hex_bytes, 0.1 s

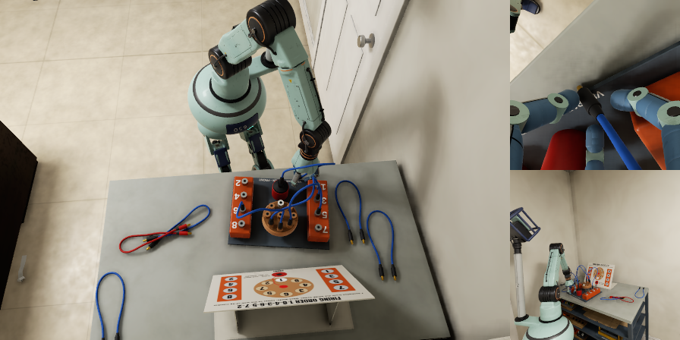R 157 1174 624, -9 99 -8, 42 -3 -91, 34, tips 0 -25 147, 21 12 147, -21 12 147. Base. Camera 1213, 0 87 49, 100 0 0

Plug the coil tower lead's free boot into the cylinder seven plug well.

8067F380C800800800E0B8008687D97797B47C08807B37C0800800800
